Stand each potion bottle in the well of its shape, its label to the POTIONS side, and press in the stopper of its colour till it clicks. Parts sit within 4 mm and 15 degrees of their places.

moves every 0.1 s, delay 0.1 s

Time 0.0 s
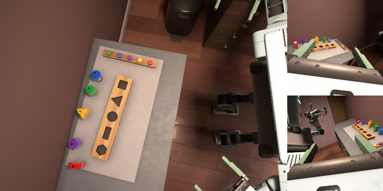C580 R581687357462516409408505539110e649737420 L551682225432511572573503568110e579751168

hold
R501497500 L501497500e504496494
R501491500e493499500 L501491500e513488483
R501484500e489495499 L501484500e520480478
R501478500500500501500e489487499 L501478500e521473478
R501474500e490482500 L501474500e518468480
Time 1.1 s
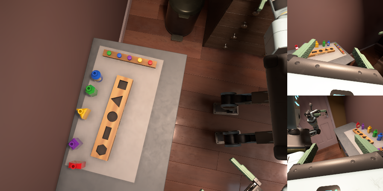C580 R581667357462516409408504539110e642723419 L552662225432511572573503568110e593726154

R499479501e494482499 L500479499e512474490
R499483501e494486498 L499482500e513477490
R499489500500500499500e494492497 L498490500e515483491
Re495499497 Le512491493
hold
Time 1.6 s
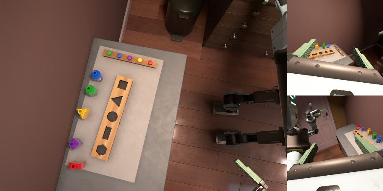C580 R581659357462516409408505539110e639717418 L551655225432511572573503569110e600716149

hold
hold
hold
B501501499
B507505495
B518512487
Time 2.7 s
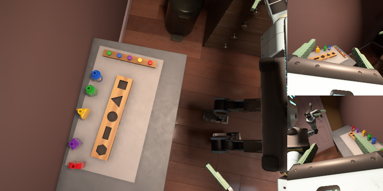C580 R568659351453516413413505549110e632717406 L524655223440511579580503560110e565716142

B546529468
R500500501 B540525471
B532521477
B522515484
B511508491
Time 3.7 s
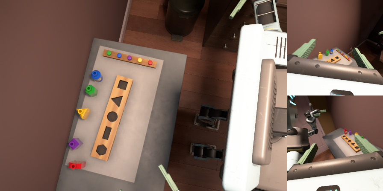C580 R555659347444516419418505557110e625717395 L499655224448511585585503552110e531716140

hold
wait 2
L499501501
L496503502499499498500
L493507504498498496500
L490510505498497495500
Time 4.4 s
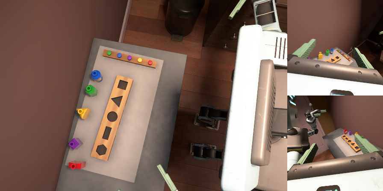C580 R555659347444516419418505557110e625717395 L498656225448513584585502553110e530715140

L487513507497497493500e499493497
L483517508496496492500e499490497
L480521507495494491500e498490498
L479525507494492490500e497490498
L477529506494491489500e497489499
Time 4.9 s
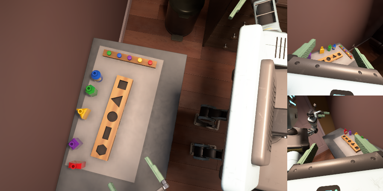C580 R555659347444516419418505557110e625717395 L489665229444527578580494560110e529710139

L475532503493490489500e497489499
L474534500493489489500e498488498
L474536497493487489500e499487496
L475538493492486490500e499488497
L476538489492486491500e500489497
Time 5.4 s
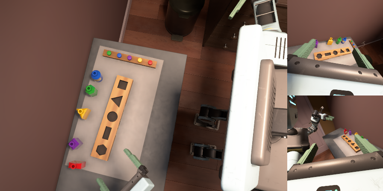C580 R555659347444516419418505557110e624717395 L475683229437548561563487576110e528704138

L476538486492486492500e500489498
L478537483492486493500e500489498
L480535480493486494500e501490497
L483532479493486495500e501491497
L486528479493487496500e500492499
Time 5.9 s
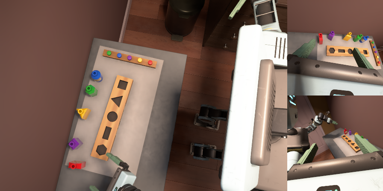C580 R555659347444516419418505557110e624717395 L463703220432564535539491592110e528699136

L488524480494489497500e501493498
L490521481495491497500e502494497
L492517484496492498500e502495497
L494512488497494499500e500497500
L497508492498496499500e500498500
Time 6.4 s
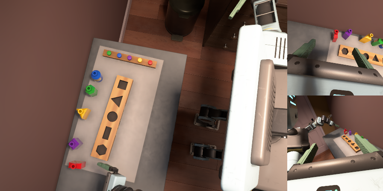C580 R555659347444516419418505557110e625717395 L457715211430570516521499598110e529696135

L499503496
L499500498
hold
L500500500
hold
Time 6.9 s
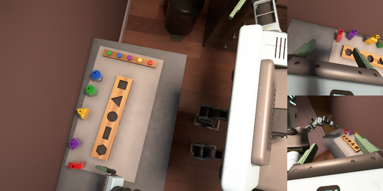C580 R555659347444516419418505557110e625717395 L456716209431571514519500598110e529696135

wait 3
R498501500
R495502500500501499500
R493503501499501498500e496501500
R491504501499501497500e493502501
R488505501499501497500e493501501
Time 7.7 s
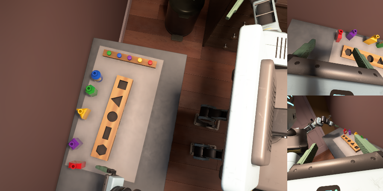C580 R552661347444517419419508558110e623717395 L456716209431571514519500598110e529696135

R486506501499502497500e493500501
R484507500499502496500e492500501
R481508500499503495500e490500501
R479509500500503495500e488500501
R478511500500503495500e489500501
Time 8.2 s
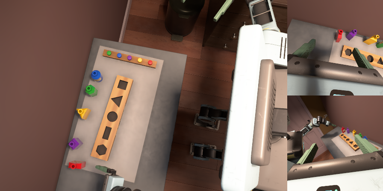C580 R543664347442521421422515561110e618717396 L456716209431571514519500598110e529696135

R477512499500504495500e489499501
R476513498500504494500e487500501
R474515498500504493500e486499501
R473516498500504493500e487497501
R473517497501505493500e487496501
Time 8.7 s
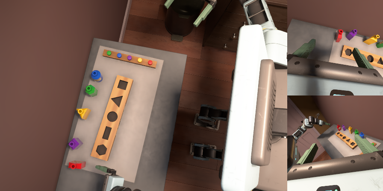C580 R529672346440528425429524566110e611716397 L456716209431571513519500598110e529696135

R473518496502505493500e485497501
R473519496503505494500e486495501
R473520496503505494500e487494501
R473521496504506493500e486493501
R474521497504506494500
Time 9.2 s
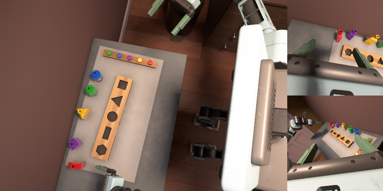C580 R514682344437540433439528574110e603713397 L456716209431571513519500598110e529696135

R475521497505506494500
R476522498506506494500e487492501
R478522499506506495500e489490501
R479522500506507495500e490490501
R481521501506507496500e492490501
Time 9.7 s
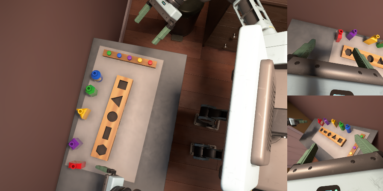C580 R501694342435553445451526583110e596709397 L456716209431571513519500598110e529696135

R482521502507506497500e493491501
R484520503507506497500e491490500
R485519504507506497500e491490500
R486518505507505497500e494490501
R487517506507505498500e493491500
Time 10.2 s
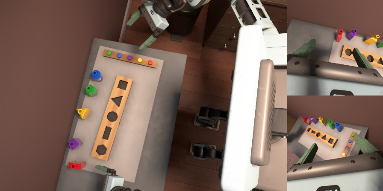C580 R492705344433563460462517591110e592704397 L456716209431571513519500598110e529696135

R489516507506505498500e495492500
R491514507506505498500e495492500
R492512507506505499500e496492500
R493512507506504499500e496492500
R494510507505503500500e497493500
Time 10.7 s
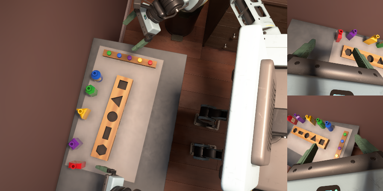C580 R487712348432569474470507595110e589699397 L456716209431571514519500598110e529696135

R495508507504503500500e498495500
R496507506504503500500e498495500
R496506505503502500500e499497500
R497504504502501500500e499497500
R498503503502501500500
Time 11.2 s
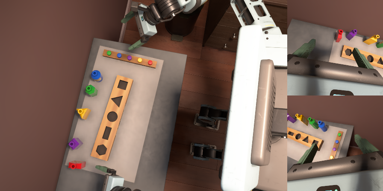C580 R484716351431570481475501597110e588697397 L456716209431571514519500598110e529696135

hold
hold
hold
L492505504500497500460
L483511508500493501460
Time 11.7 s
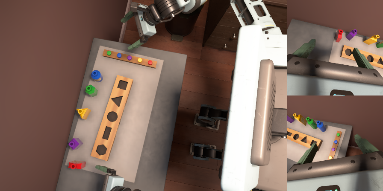C580 R484716351431570483475500597110e588697397 L455717209430571512517500598103e528696136

L473516512500490501460
L466518514500488501460
L462521517500487501468
L462522517500487501500e477508539
L467522515500488501500
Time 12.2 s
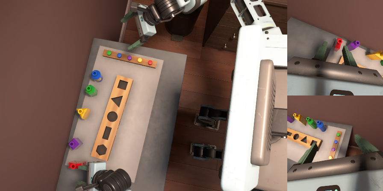C580 R484716351431570483475500597110e588697397 L437727217429570497496500600042e516702153

L472520512500489502500
L482518508500492501500
L489514504500494501500
L495508501
hold
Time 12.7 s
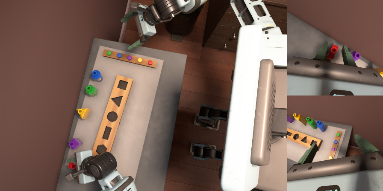C580 R484716351431570483475500597110e588697397 L428736221429569487482500598042e511705165

hold
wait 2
L501507500
L501514501500500500489
L501514500
L500508500
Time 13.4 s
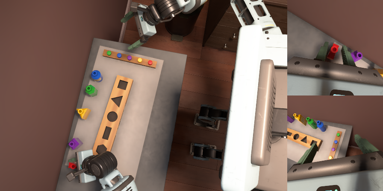C580 R484716351431570483475500597110e588697397 L429739221429569487482500598031e512708165

hold
hold
L500500501500500500469
hold
L500500500
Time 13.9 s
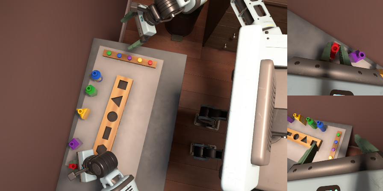C580 R484716351431570483475500597110e588697397 L429741221428569487482500598020e512708165

hold
L500499500
L500494500
L500488500500501500500
L501486502500506500500
L503486504500511500500
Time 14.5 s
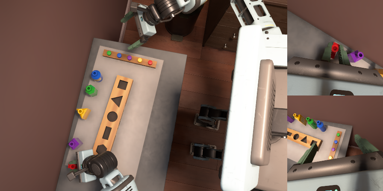C580 R484716351431570483475500597110e588697397 L429738221428569489484500599020e512706164

L505487506500515500500
L508488509500518500500
L510490511500519500500
L510491513500518500500
L511493513500518500500e505493488
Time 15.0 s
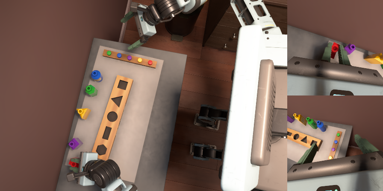C580 R484716351431570483475500597110e588697397 L432731225428569510515500599020e515704156

L512494513500518500500
L512495513500518500500
L512496514500518500500
L512496514500519500500
L512497514501519499500
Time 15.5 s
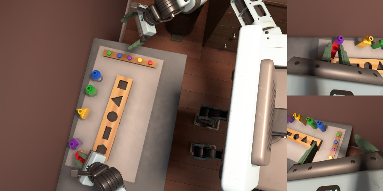C580 R484716351431570483475500597110e588697397 L439729233436569534547501588020e517702151

L512497514501518499500
L513498514500518500500
L513498514500518500500
L513499514500518500500
L513499514500519500500
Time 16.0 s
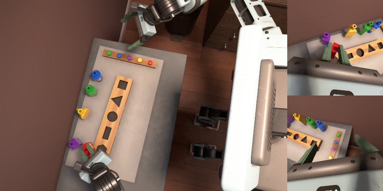C580 R484716351431570483475500597110e588697397 L445727241451569553574500567020e518702150

L513499514500519500500
L513500514500518500500
L513501513500518500500e496500506
L513501513501518500500
L513500514501519500500
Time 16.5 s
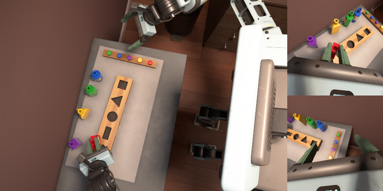C580 R484717351431570483475500597110e588697397 L452728248472569567592500538020e516703153

L513501513500519500500
L512503512500518500500
L511504511500516500500
L509504509500513500500
L506504506500510500500
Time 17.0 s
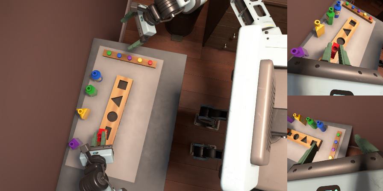C580 R484716351431570483475500597110e588697397 L459729255495569572600500507020e513705160

L504504504500507500500
hold
L500501500
L500500499500500500500
L500500500
L500500500
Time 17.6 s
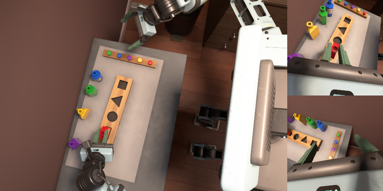C580 R484716351431570483475500597110e588697397 L460731256502569572600500498020e513706162

L499503500
L499506500
L499509500
L500510500
L500510500
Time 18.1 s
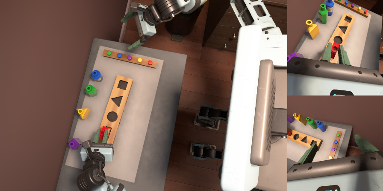C580 R484716351431570483475500597110e588697397 L460734256502569572600500498020e513708162

L500510500
L500508500
L500506500
hold
hold
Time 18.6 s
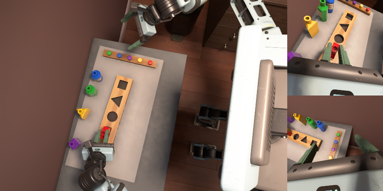C580 R484716351431570483475500597110e588697397 L460738256501569572600500498020e513709163

hold
L500501500500501500522
hold
L500501500500500500500
hold
L500496500
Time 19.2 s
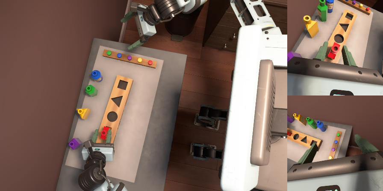C580 R484716351431570483475500597110e588697397 L460738256502569572600500498042e513709163

L500490500
L497486507500499500500
L493486520500498500500
L488488533500496500500
L484492542500495500500
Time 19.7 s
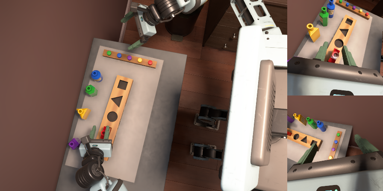C580 R484716351431570483475500597110e588697397 L457732264500569573600499501042e510706169

L482496547501495501500
L481500549501495501500
L481503549501495500500
L482505548501494500500
L483507545500494501500
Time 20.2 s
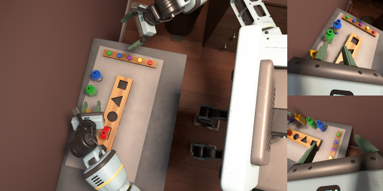C580 R484716351431570483475500597110e588697397 L447732290493568573600499510042e506704196

L484509539500495501500
L488511529501497501500
L492512518501497501500
R500500500 L496510509
hold
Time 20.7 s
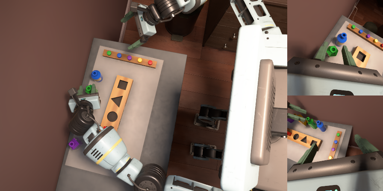C580 R484716351431570483475500597110e588697397 L442738304489567573599500516042e508702215

L499501500
hold
hold
L500507500
L499514500500500500489
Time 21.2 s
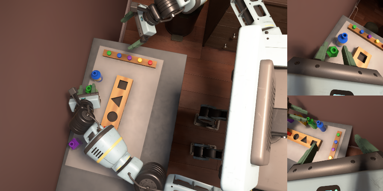C580 R484716352431570483475500597110e588697397 L442739304488567573599500516042e508703215

L499514500
L500508500
L501503500
hold
hold
